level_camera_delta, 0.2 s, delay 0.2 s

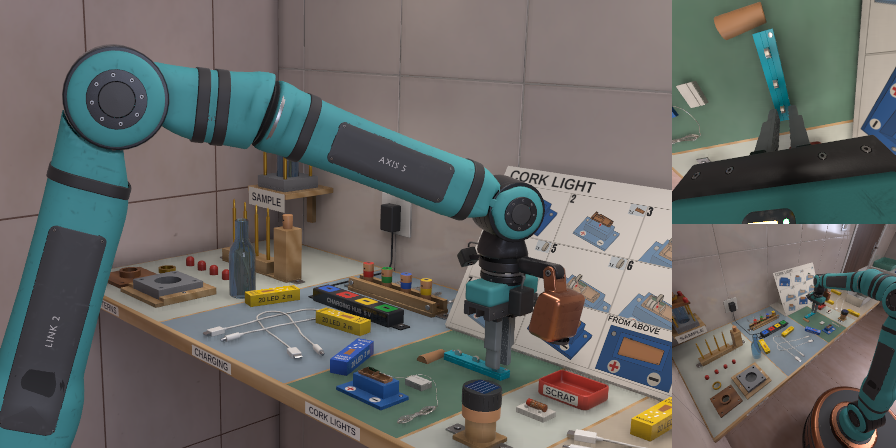R 242 462 1194, 0 100 0, 75 0 66, 14. Camera 491, 0 22 98, 100 -1 0

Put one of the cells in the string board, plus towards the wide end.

R500497500500500500492
